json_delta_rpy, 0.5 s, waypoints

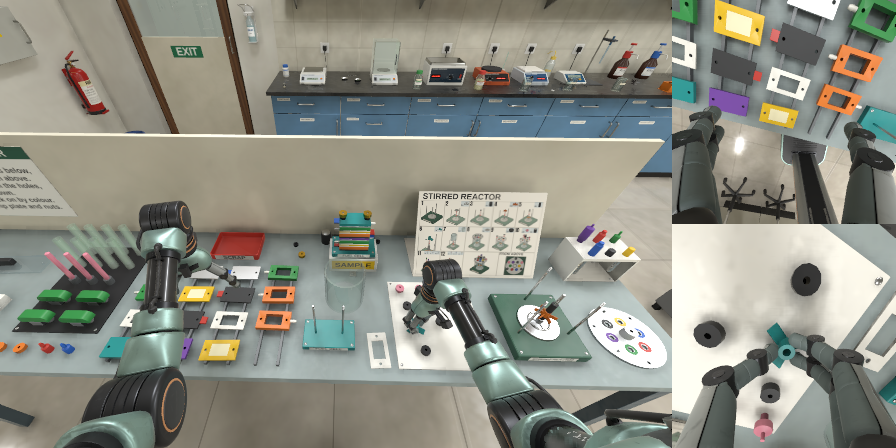R 478 -341 24, -1 6 -100, -28 96 6, 10, tips 0 -14 145, 12 13 147, -12 13 146. L 603 218 203, 0 0 -100, 0 -100 0, 126, tips 0 75 145, 12 -74 147, -12 -74 147. Base. Head -12 42. Camera 136 -19 795, 72 -16 -67, -21 -98 0

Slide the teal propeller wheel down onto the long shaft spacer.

{"right": {"position": {"x": 0.2, "y": 0.1, "z": 0.2}, "grip": 0.00, "thumb": {"thumb_x": 0.0, "thumb_y": 7.3, "thumb_z": -2.8}, "index": {"index_x": 0.0, "index_y": -6.8, "index_z": -2.3}, "middle": {"middle_x": 0.0, "middle_y": -5.0, "middle_z": -2.1}}, "left": {"position": {"x": 0.0, "y": -0.1, "z": 0.1}}, "base": {"forward": 0.1, "left": 0.1, "turn_left": 0.0}}
